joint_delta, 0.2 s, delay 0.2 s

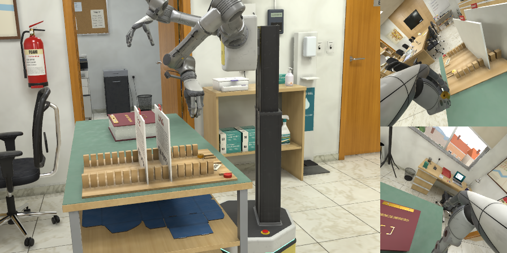R joints 101 32 -61 96 -111 99 -99, 557 76 1284, 0 0 -100, 100 0 0, 104, tips 9 -10 133, 25 112 135, 7 113 135, -11 113 131. L joints 72 106 -107 126 -115 86 -23, 277 551 998, 0 1 -100, 44 -90 -1, 15, tips 16 -35 134, 26 -65 135, 6 -66 135, -12 -47 60. Torso joints 830. Base. Camera 211 2231 1333, 5 -97 -23, -100 -4 -3

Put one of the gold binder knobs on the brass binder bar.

R500500500501500500501500 L588373478572459549499485t501480494i497510496m500510495r500500500 B500500500
